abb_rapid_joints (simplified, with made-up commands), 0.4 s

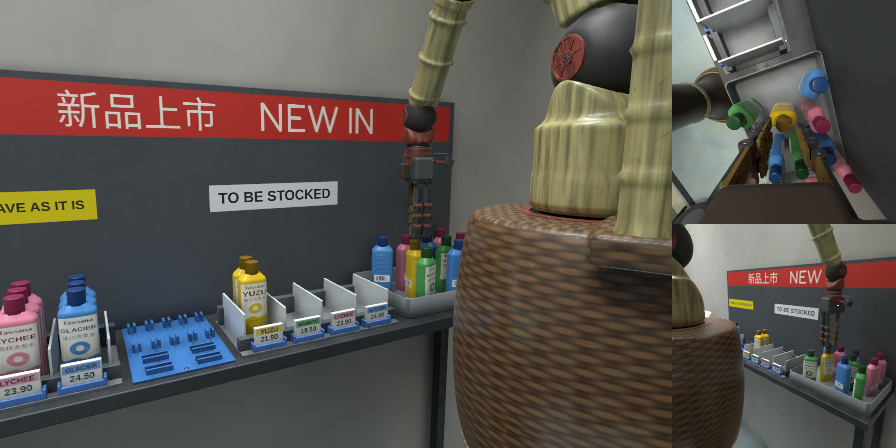R joints 40 21 37 88 0 35 -89, 464 -363 178, -1 0 -100, 76 -65 0, 38. Torso joints 417. Base. Camera -35 662 368, 58 -80 -16, -81 -59 0
MoveAbsJ [39.9,21.0,36.7,87.6,-0.3,34.6,-89.3], v10, fine, tool0;
g_MoveTo 38.4;
Set_torso [416.5];
Set_base [0.0,0.0,0.0];

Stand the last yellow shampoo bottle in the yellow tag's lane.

MoveAbsJ [39.7,20.9,36.8,87.7,-0.3,34.5,-89.1], v10, fine, tool0;
Set_base [-0.1,-0.2,0.0];
